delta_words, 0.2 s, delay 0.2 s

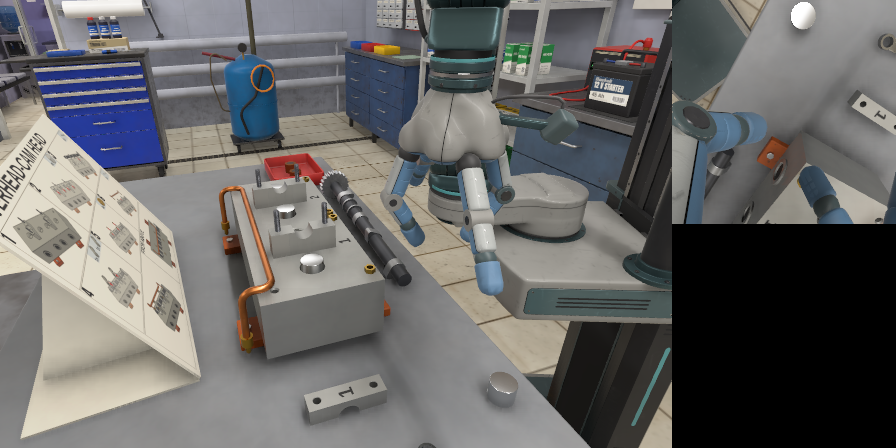R 117 234 422, 0 100 0, -100 0 -10, 42, tips 0 -31 158, 124 0 138, 0 30 158, -124 0 138. Base. Camera 413, -1 47 88, 100 3 0

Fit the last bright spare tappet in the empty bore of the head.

R right 56 down 49 near 71 cw 8 open 1t500501500i500500500m500500500r500500500 B500500500
